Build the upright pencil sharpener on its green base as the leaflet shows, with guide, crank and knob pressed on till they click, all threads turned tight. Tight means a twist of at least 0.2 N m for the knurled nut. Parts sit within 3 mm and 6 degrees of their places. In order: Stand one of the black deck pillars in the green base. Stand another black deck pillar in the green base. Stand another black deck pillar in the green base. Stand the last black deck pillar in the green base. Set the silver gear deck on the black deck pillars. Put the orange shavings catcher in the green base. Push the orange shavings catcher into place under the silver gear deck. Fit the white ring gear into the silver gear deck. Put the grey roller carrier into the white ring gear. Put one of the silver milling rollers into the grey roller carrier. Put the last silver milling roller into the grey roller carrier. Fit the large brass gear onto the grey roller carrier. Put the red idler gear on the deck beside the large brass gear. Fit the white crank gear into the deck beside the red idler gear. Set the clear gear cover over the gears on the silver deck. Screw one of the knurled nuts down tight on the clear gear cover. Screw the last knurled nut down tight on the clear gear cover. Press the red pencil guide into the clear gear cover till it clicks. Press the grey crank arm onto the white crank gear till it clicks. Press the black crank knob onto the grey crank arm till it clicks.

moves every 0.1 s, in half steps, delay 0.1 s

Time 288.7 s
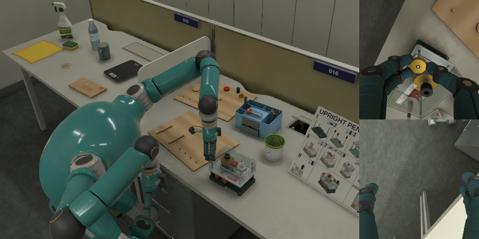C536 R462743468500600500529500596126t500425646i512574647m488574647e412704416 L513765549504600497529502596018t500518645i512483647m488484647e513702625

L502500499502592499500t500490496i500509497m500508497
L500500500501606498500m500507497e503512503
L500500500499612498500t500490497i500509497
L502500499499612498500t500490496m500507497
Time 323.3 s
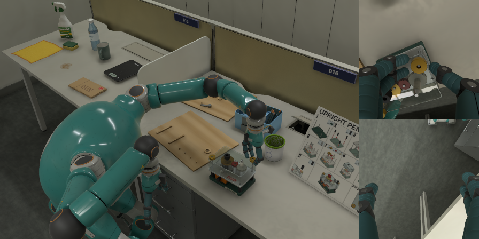C536 R462743468500600500528500596126t500425646i512574647m488574647e412704416 L552765540498600503545504411031t500524645i512477647m488476646e520720604

L501498502498412501500
L501498502500448500500
hold
hold
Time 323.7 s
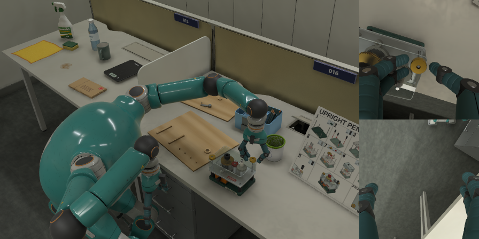C536 R462743468500600500529500596126t500425646i512574647m488574647e412704416 L552764541497600501588503452031t500524645i512477647m488476646e520719605

L499502498500500500500
hold
L500500500
Lt500496500i500504500m500504500
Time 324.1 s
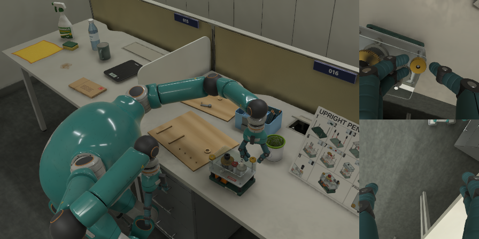C536 R462743468500600500528500596126t500425646i512574647m488574647e412704416 L552765540497600501589503455031t500524645i512477647m488476646e520719605

Li500505500m500505500
Lt500495500i500505500
Lt500495500i500505500m500505500
Lt500496500i500505500m500505500
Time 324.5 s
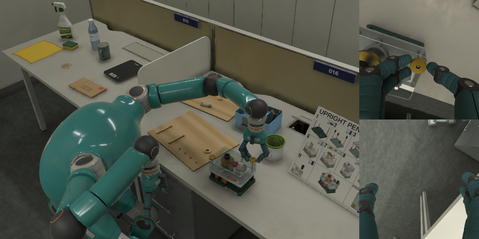C536 R462743468500600500528500596126t500425646i512574647m488574647e412704416 L552764541497600501589503455022t500520645i512481647m488481646e520719605

Lt500501500i500505500m500505500
Lt500497499i500502499m500502499
Lt500491497i500505498m500505498
Lt500485494i500509496m500509496
Lt500484494i500511496m500511496
Li500511496
Li500511496m500511496
